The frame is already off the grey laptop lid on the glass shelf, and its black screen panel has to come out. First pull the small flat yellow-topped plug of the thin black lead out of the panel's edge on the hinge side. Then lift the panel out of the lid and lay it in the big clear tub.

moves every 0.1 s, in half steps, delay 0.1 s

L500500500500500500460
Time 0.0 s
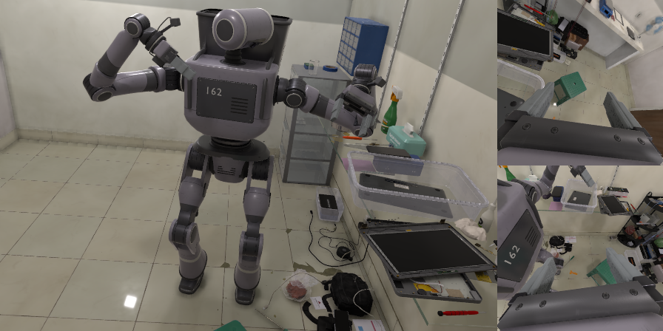C527 R465579547578562493508479403094e381600573 L588600524469561427409460505094e626624603

L499494493497502505460
L495486482496502514460
L491478472492504523500
L486470463489506528463
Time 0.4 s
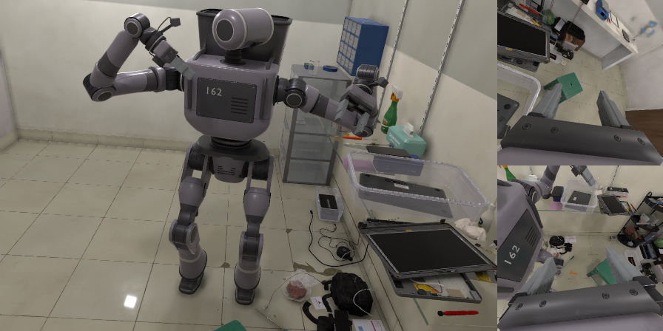C527 R465579547578562493508479403094e381600573 L587598522465558427411454506055e626624602

L487464457487508532500
L486462454488508536500
L487462452487506538500
L488462450485506537500
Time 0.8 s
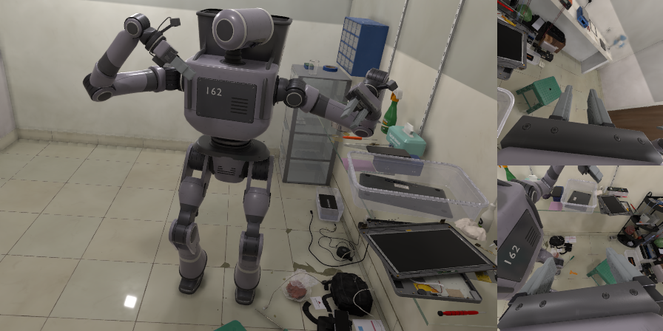C527 R465579547578562493508479403094e381600573 L584591513448541425426435516030e626623600

L489464448486506535500
L491464447486504535500
L494466446485500537500
L498470444487498538500
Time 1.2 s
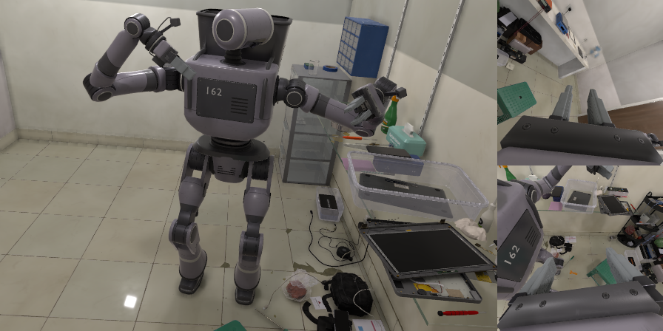C527 R465579547578562493508479403094e381600573 L582583502438518424445420525030e626621597

L502472439487496538500
L507474437488492536500e502482486
L513480433489488537500
L517486431492484536500
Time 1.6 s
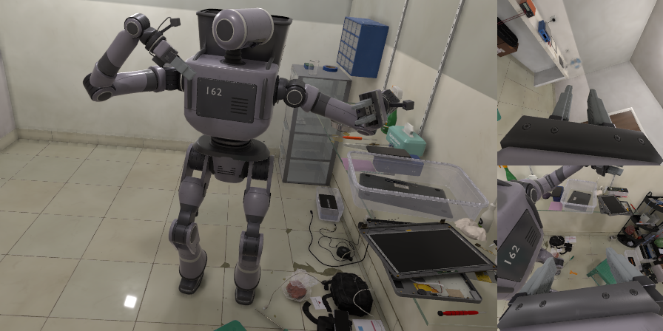C527 R465579547578562493508479403094e381600573 L583578489440494420467411531030e626619594

L522492429493480534500
L524498430494478532500
L526506430497476530500
L525512432500474529500
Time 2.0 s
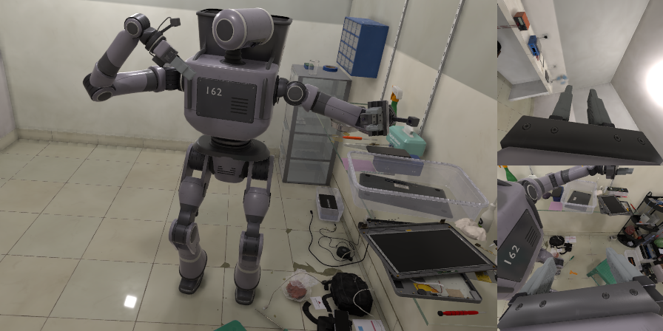C527 R465579547578562493508479403094e381600573 L588577474455478413485406532030e626616588

L524516438502474525500
L522520448502476519500
L521522455504478515500
L523530456506474516500e489490471
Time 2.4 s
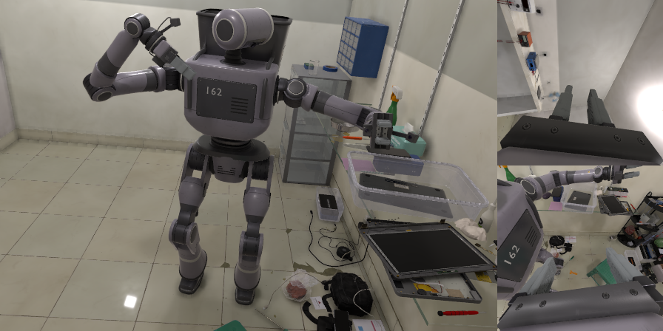C527 R465579547578562493508479403094e381600573 L593580461476473407495405529030e624611581

L525544450508470515500
L524556449514466513500
L524556454515466511500
L519558460516466508500
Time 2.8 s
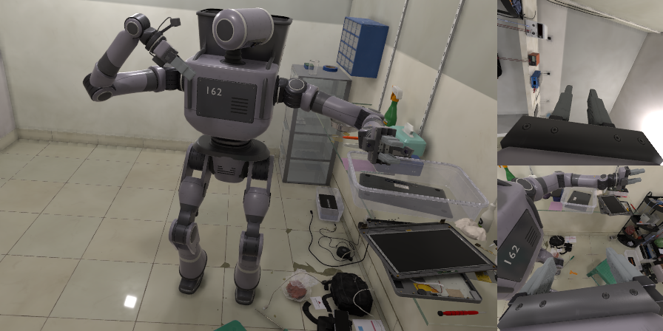C527 R465579547578562493508479403094e381600573 L598589451500478402499402522030e621611574

L515562467519466507500
L512562475520466505500
L508562482522466501500
L506562487523468498500
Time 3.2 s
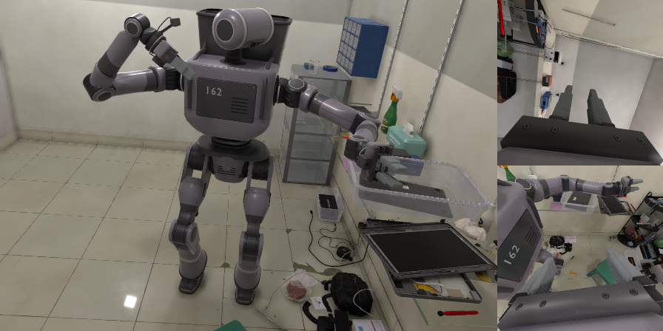C527 R465579547578562493508479403094e381600573 L601602445525492403499400509030e615613566

L501560494524468496500
L497560501524470496500
L492560507527472495500
L491556514528472493500
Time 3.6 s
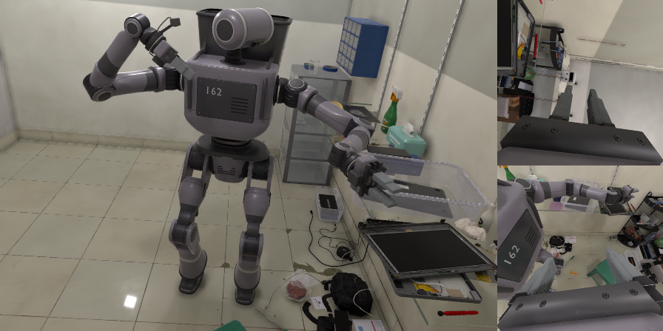C527 R465579547578562493508479403094e381600573 L601615444545507411497401490030e609616558

L485552517528474491500e468502470
L481548522527476489500
L480544528530476488500
L478544534530478488500
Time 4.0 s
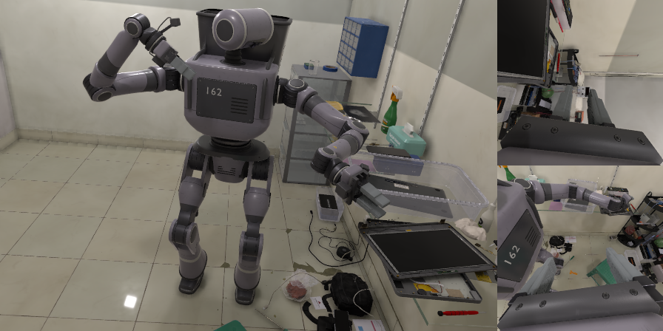C527 R465579547578562493508479403094e381600573 L598626449562520424493405469030e602617552

L475540535530480488500
L474538536530480488500
L476532533528482487500
L480528528523484489500
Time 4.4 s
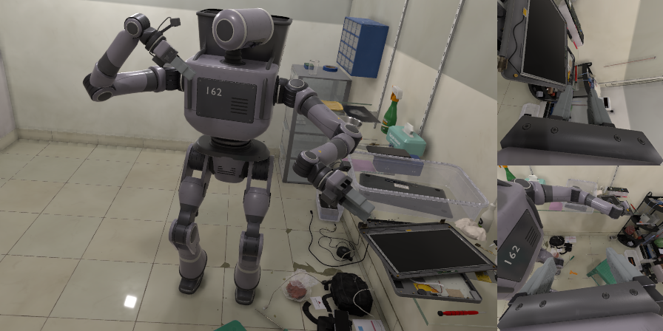C527 R465579547578562493508479403094e381600573 L593634456574529440491415448030e595619548

L485522524517488492500
L491514515511492494500
hold
hold
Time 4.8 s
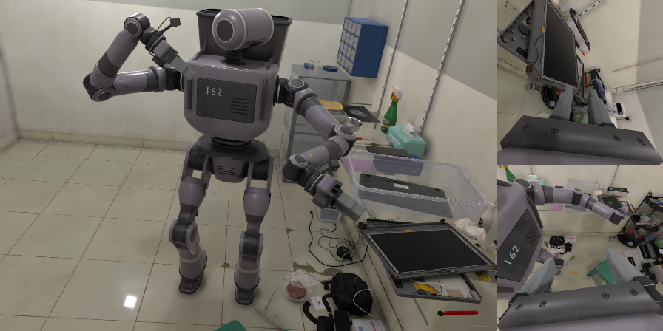C527 R465579547578562493508479403094e381600573 L590638460580531449490422438030e590620545

L500502500
L500508500493498501500
L501514503486498502500
L503520504481498502500
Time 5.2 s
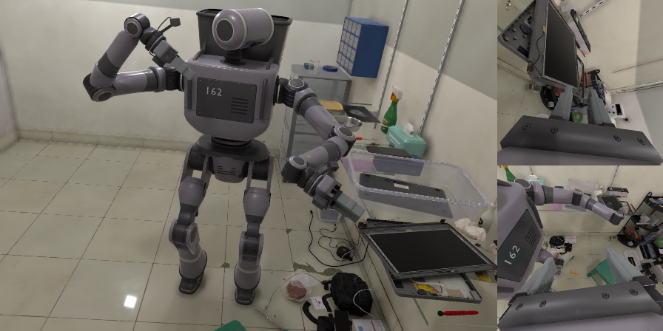C527 R465579547578562493508479403094e381600573 L590639460581529449491420441030e590621545

L505522504477496502500
L503528504474496503500
L503530504470496504500
L504534506468496503500
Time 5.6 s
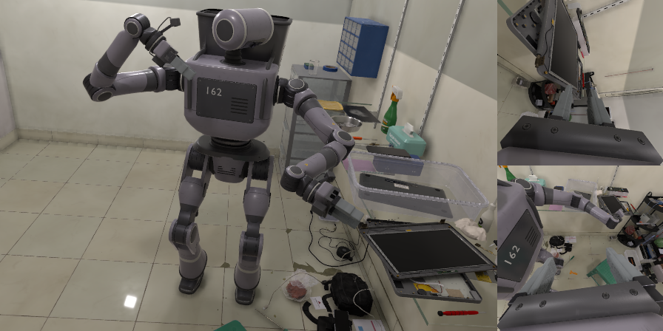C527 R465579547578562493508479403094e381600573 L591644461581522446494411455030e590625547

L506536507465494504500
L507536508465494504500
L508534506465494504500
L508534506468494503500
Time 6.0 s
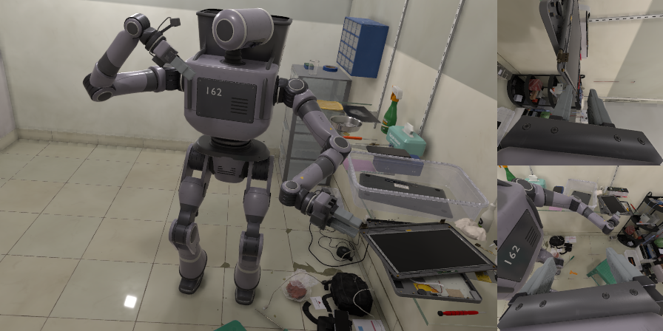C527 R465579547578562493508479403094e381600573 L592652463583510445497402479030e589631549

L511530505471496502500
L519524502477496502500
L529518498484498501500
L539508496493498501500e510494502
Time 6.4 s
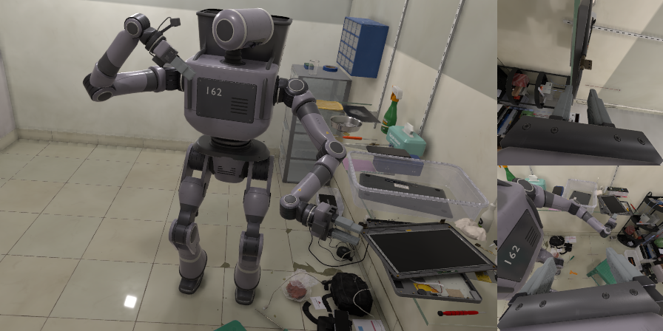C527 R465579547578562493508479403094e381600573 L595657463585500447499400498030e586636550

L542502495
L536498495
L527500495
L514500498500500500500
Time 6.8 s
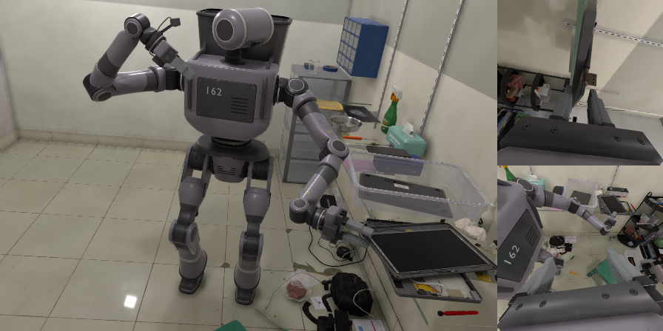C527 R465579547578562493508479403094e381600573 L602658462585499447500400500030e588635551

hold
hold
L500504500500500500470
L500508500
L501508498
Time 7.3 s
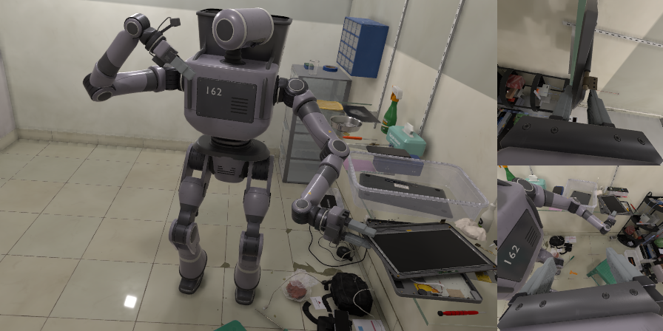C527 R465579547578562493508479403094e381600573 L604658462585499447500400500030e589634551

hold
L500500500
hold
hold
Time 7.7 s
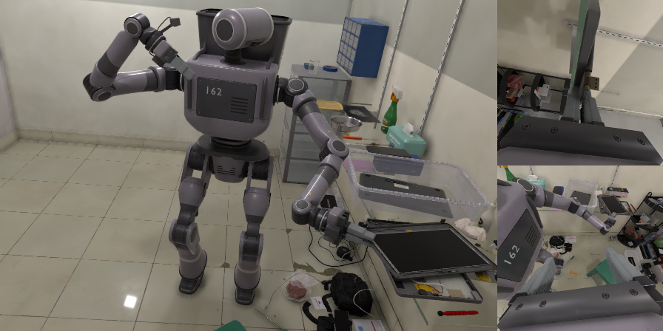C527 R465579547578562493508479403094e381600573 L604659462585500447500400500009e588635551

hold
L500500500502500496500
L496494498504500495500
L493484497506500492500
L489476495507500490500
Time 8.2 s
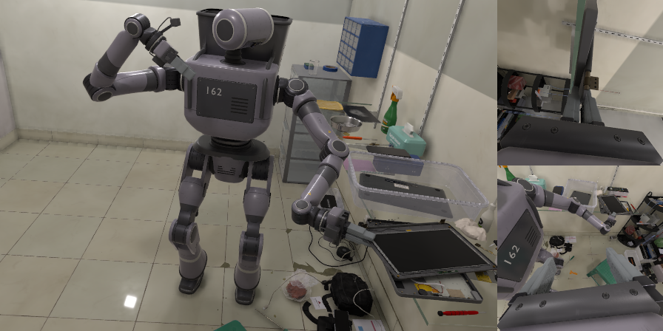C527 R465579547578562493508479403094e381600573 L604658462585499447498400498010e588635551

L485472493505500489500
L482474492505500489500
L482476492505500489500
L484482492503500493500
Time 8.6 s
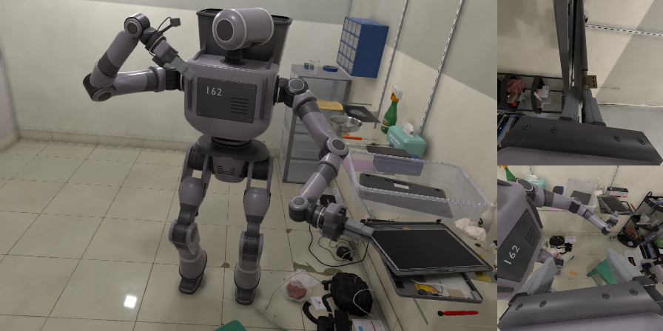C527 R465579547578562493508479403094e381600573 L600653460585496447491401493013e587633549

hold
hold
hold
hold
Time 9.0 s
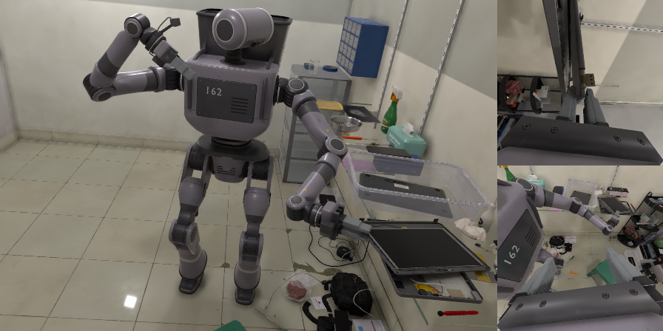C527 R465579547578562493508479403094e381600573 L599651459585495447489401492018e586632548

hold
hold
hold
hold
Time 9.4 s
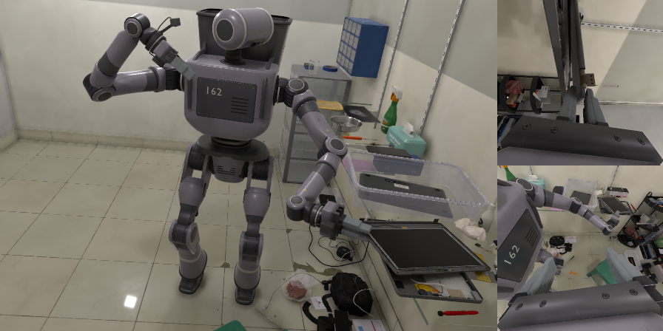C527 R465579547578562493508479403094e381600573 L599652459585495447490401492011e586632548

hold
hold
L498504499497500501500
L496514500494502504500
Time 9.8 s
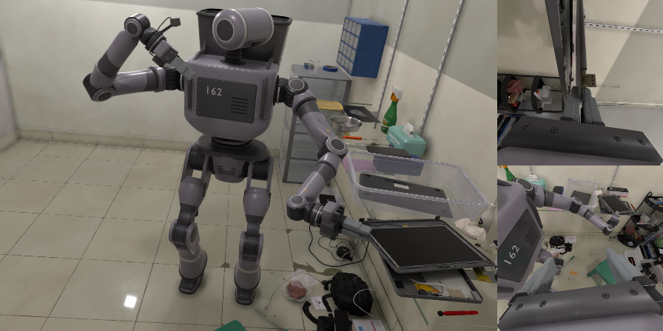C527 R465579547578562493508479403094e381600573 L599652459585497447491401492010e586632548

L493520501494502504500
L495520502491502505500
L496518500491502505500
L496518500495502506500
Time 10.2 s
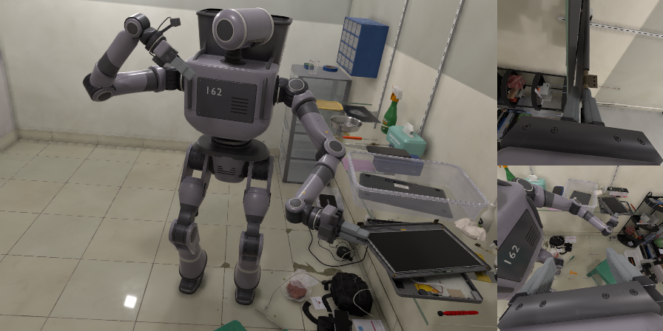C527 R465579547578562493508479403094e381600573 L598656459584498446496400497010e585634549

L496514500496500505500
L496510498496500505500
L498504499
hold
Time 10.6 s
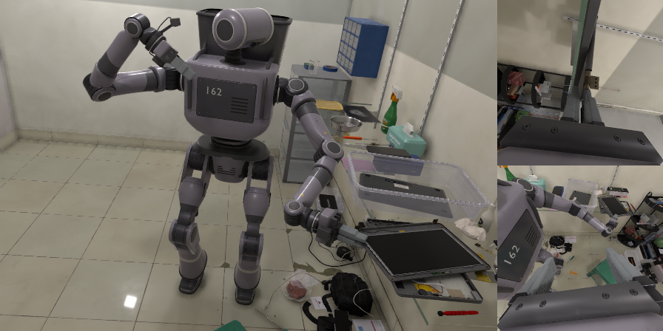C527 R465579547578562493508479403094e381600573 L597659459584499446499400500010e583636549

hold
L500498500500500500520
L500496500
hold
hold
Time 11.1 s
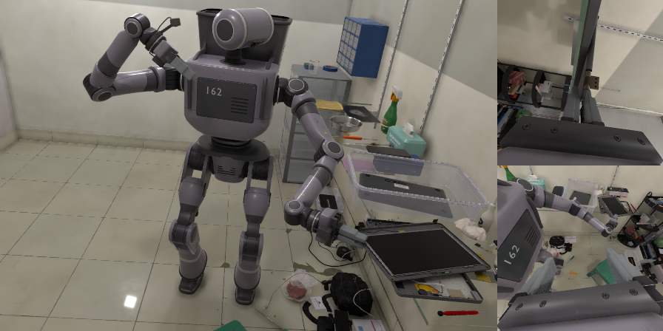C527 R465579547578562493508479403094e381600573 L597659459584500446500400500009e584635549

hold
hold
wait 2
L510500498
L519500493
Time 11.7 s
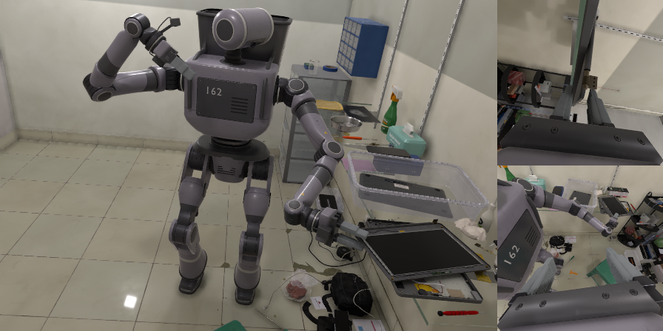C527 R465579547578562493508479403094e381600573 L597658459584499446500400500030e584635549

L524500491500498500500
L521500492
L517500492
L515500496
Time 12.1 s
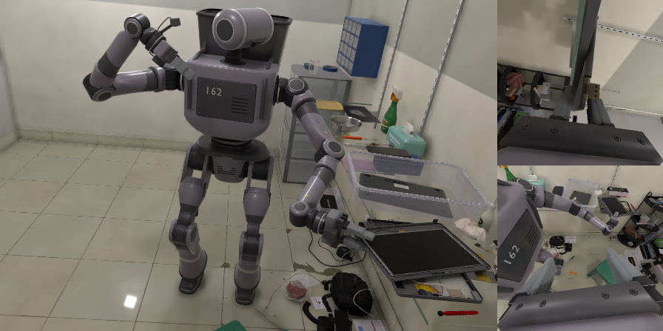C527 R465579547578562493508479403094e381600573 L602658458585499447500400500030e584635549

L508500497
hold
hold
hold
L500504500500498500470
